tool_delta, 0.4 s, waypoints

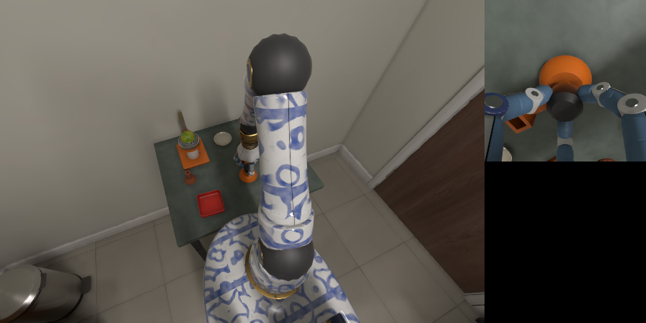R 26 707 470, 0 100 0, -75 0 -66, 31, tips 0 -24 146, 20 11 146, -21 12 145. Base. Head -24 55. Camera 781, 0 82 58, 100 0 0

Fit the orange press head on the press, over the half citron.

R428536376500500491485t500521490i473485483m527485485 B500500500 E501500
